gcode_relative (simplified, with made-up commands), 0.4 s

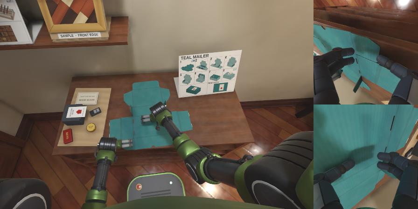R 508 6 21, 16 56 -82, -10 83 55, 46, tips 0 -31 129, 12 32 131, -12 31 131. L 375 148 17, 25 -50 -83, 12 87 -48, 46, tips 0 32 129, 12 -31 131, -12 -32 131. Base. Camera 94 -7 960, 49 -6 -87, -11 -99 0

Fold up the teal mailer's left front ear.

T1 G91 G1 X-0.3 Y0.4 Z0.2 A0.0 B0.0 C0.0 S62.1
T2 G91 G1 X-0.4 Y-6.3 Z0.5 A0.0 B0.0 C0.0 S47.3
T2 M100 (thumb) 0.0 1.1 0.2
